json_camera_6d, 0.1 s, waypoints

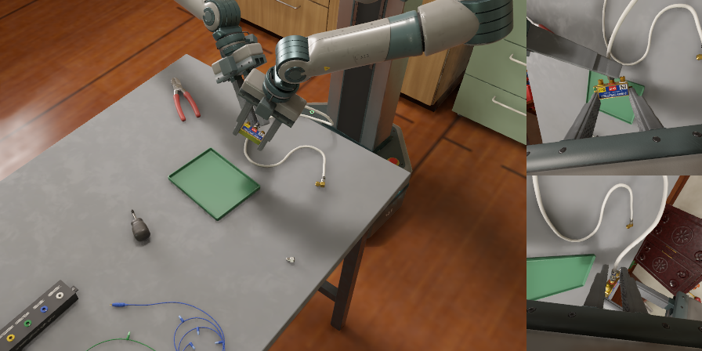R -10 -123 1276, 33 94 4, 68 -21 -70, 22. L -29 -87 1240, -34 50 80, 85 53 3, 54. Camera 1020, 0 -66 -76
{"right": {"position": [-0.010, -0.123, 1.276], "rotation": [0.652, -0.256, 0.714, 0.683, -0.211, -0.700], "gripper": 0.022}, "left": {"position": [-0.029, -0.087, 1.240], "rotation": [0.405, -0.688, 0.601, 0.848, 0.528, 0.033], "gripper": 0.054}}

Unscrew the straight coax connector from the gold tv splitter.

{"right": {"position": [-0.011, -0.122, 1.276], "rotation": [0.742, -0.304, 0.598, 0.463, -0.411, -0.785], "gripper": 0.022}, "left": {"position": [-0.029, -0.087, 1.242], "rotation": [0.405, -0.687, 0.604, 0.702, 0.657, 0.276], "gripper": 0.044}}
